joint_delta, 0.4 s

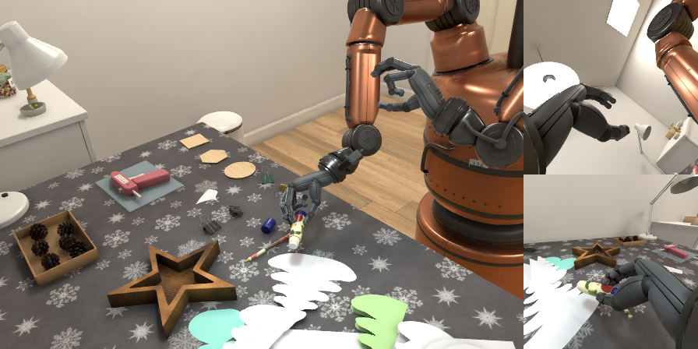R joints -8 74 0 80 31 -45 20, 696 -33 70, 62 43 -66, 66 -74 13, 14, tips 13 24 104, 20 49 105, 5 54 105, -9 35 48. L joints 12 52 1 88 -89 -92 26, 551 46 323, 30 -93 -24, 6 27 -96, 44, tips 13 -11 104, 20 -68 105, 5 -68 105, -9 -34 55. Torso joints 100. Camera 1170 568 642, -47 -71 -51, -80 60 -10

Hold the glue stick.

R529360521565475720473486t501516495i499496498m499490496r500500500 L455547466272273394245501t500501500i500500500m500500500r500500499
